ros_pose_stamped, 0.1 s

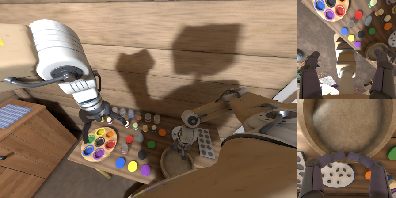R 193 -336 69, 0 0 -100, 72 69 0, 5, tips 0 -11 129, 0 10 130. L 347 -16 390, 0 0 -100, 0 -100 0, 126, tips 0 75 146, 0 -74 147. Base. Head -32 42. Camera 86 -47 743, 63 -39 -67, -53 -85 0
right_pose: {position: {x: 0.1926, y: -0.3362, z: 0.0692}, orientation: {x: 0.391, y: 0.921, z: 0.001, w: 0.002}}
right_gripper: {position: 0.0046}
right_thumb: {thumb_x: 0.0000, thumb_y: -0.0110, thumb_z: 0.1291}
right_index: {index_x: 0.0000, index_y: 0.0102, index_z: 0.1296}
left_pose: {position: {x: 0.3473, y: -0.0158, z: 0.3905}, orientation: {x: -1.000, y: 0.000, z: 0.001, w: 0.001}}
left_gripper: {position: 0.1261}
left_thumb: {thumb_x: 0.0000, thumb_y: 0.0746, thumb_z: 0.1460}
left_index: {index_x: 0.0000, index_y: -0.0740, index_z: 0.1466}
base: {forward: 0.0000, left: 0.0000, turn_left: 0.000}
head: {pan: -0.557, tilt: 0.732}

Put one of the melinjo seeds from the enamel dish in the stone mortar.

right_pose: {position: {x: 0.1802, y: -0.3212, z: 0.0686}, orientation: {x: 0.385, y: 0.923, z: 0.001, w: 0.001}}
right_gripper: {position: 0.0000}
right_thumb: {thumb_x: 0.0000, thumb_y: -0.0073, thumb_z: 0.1270}
right_index: {index_x: 0.0000, index_y: 0.0046, index_z: 0.1266}
left_pose: {position: {x: 0.3472, y: -0.0158, z: 0.3906}, orientation: {x: -1.000, y: 0.000, z: 0.001, w: 0.001}}
base: {forward: 0.0000, left: -0.0001, turn_left: 0.000}
